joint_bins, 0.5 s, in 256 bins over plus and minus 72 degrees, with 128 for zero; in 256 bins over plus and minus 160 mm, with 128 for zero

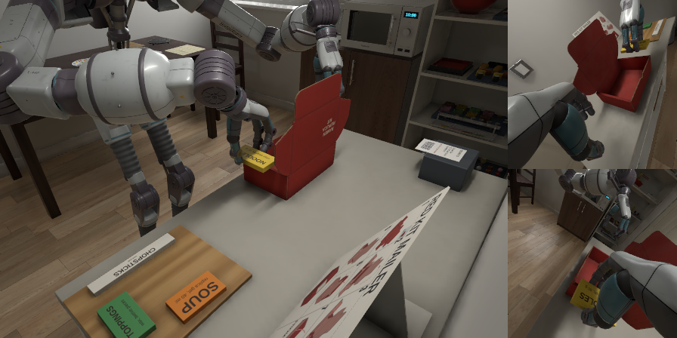R joints 83 41 -68 87 100 -70 -52, 722 -111 126, -1 0 -100, -1 100 0, 53, tips 22 21 153, 30 94 154, 6 94 154. L joints 50 45 -21 108 58 -80 -3, 698 272 156, 0 1 -100, -82 57 1, 61, tips 21 -18 153, 30 -99 154, 6 -99 154. Torso joints 516. Base. Camera 1247 -659 565, -57 61 -54, 74 67 -2

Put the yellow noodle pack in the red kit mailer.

131 110 122 122 120 134 140 82 128 128 128 128 128 128 128 128 128 128 128 128 128 128 128 128 131 128 128 128 128 128 128 128 128 128 128 128 128 128
